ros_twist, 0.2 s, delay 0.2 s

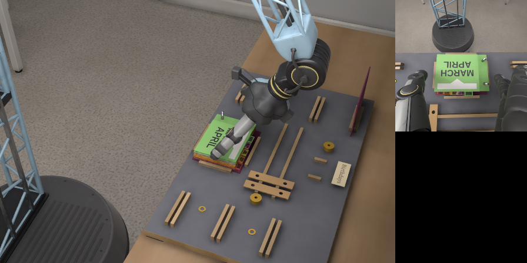R 655 24 86, -55 8 -83, 17 99 -1, 152, tips 0 -91 176, 30 118 163, 0 89 178, -30 123 158. Camera 867 -978 1002, -21 71 -67, 96 28 -1

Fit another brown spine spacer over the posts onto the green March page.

twist: {linear: {x: 0.047, y: -0.038, z: 0.033}, angular: {x: -0.22, y: -0.17, z: -0.61}}
gripper: {position: 0.141}
thumb: {thumb_x: 0.000, thumb_y: 0.032, thumb_z: 0.000}
index: {index_x: 0.000, index_y: 0.005, index_z: -0.005}
middle: {middle_x: 0.000, middle_y: -0.033, middle_z: 0.000}
ring: {ring_x: 0.000, ring_y: 0.005, ring_z: -0.005}
